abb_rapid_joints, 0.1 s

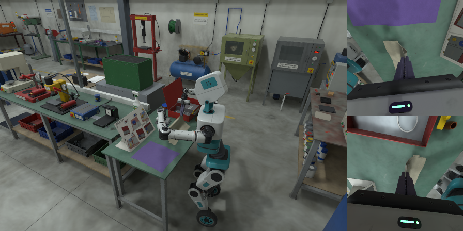R joints 89 86 -79 110 -70 88 -53, 384 -359 135, 6 34 -94, -98 20 0, 3. L joints 96 20 -88 89 -73 77 -33, 450 -33 134, -8 -33 -94, 98 -20 -1, 3. Torso joints 318. Base. Camera -59 1495 1219, 24 -83 -50, -96 -27 0
T_ROB_R: MoveAbsJ [89.4,86.3,-78.9,110.3,-70.1,88.1,-53.0], vmax, fine, tool0;
T_ROB_R: g_MoveTo 2.5;
T_ROB_L: MoveAbsJ [96.1,19.7,-88.3,88.8,-73.0,77.2,-32.9], vmax, fine, tool0;
T_ROB_L: g_MoveTo 2.8;
Set_torso [317.8];
Set_base [0.0,0.0,0.0];

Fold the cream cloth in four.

T_ROB_R: MoveAbsJ [86.8,83.0,-80.4,105.6,-72.3,84.8,-55.6], vmax, fine, tool0;
T_ROB_R: g_MoveTo 0.0;
T_ROB_L: MoveAbsJ [93.6,17.0,-89.3,82.3,-74.6,76.2,-37.3], vmax, fine, tool0;
T_ROB_L: g_MoveTo 0.0;
